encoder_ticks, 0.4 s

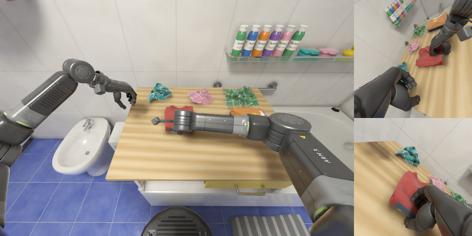R joints 74 19 -91 98 31 -80 85, 514 -5 844, 7 0 -100, 100 1 7, 46, tips 15 16 125, 21 77 125, 4 78 125, -13 78 122, -28 79 109. L joints 69 49 -54 91 84 -71 -15, 545 226 972, 0 0 -100, -65 76 0, 24, tips 15 -28 125, 21 -66 125, 4 -66 125, -12 -67 121, -28 -69 109. Torso joints 285. Base. Head 0 45. Camera 97 2 1374, 67 0 -74, 0 -100 0
2891,2270,1012,3166,2396,1141,3012,46,15,16,125,21,77,125,4,78,125,-13,78,122,-28,79,109,2837,2611,1429,3080,3005,1238,1873,24,15,-28,125,21,-66,125,4,-66,125,-12,-67,121,-28,-69,109,285,0,0,2048,2049,2559

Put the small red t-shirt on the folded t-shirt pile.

2886,2270,1009,3164,2386,1145,3015,46,15,17,125,21,76,125,4,77,125,-12,77,122,-28,79,109,2837,2610,1429,3079,3005,1238,1873,24,15,-27,124,21,-66,126,4,-67,125,-12,-67,121,-28,-69,109,285,0,0,2048,2049,2559
